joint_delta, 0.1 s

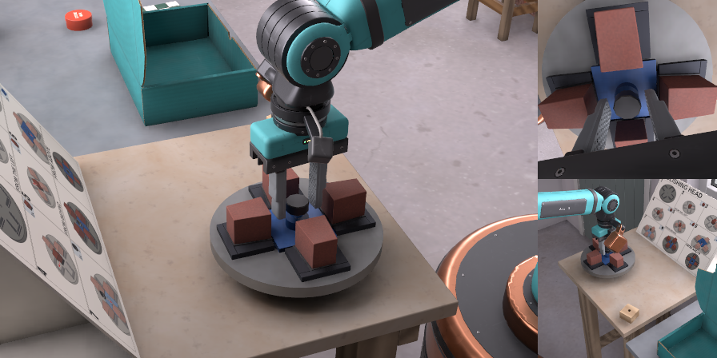R joints 11 0 108 0 72 88, 632 -113 88, 0 1 -100, 99 -16 0, 41. Camera 1159 538 725, -48 -65 -58, -81 59 1

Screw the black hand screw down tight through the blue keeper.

R499499499497501154500
